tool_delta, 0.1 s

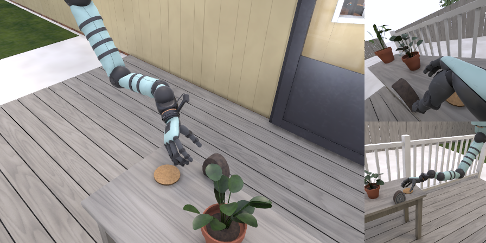R 41 670 705, 69 62 -38, -41 -9 -91, 80, tips 15 -1 124, 25 93 125, 5 94 125, -15 94 122, -38 93 108. Camera 764, 0 61 79, 100 -1 0

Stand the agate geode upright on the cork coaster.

R509490504493509512499t500500500i500500500m500500500r500500500l500500500
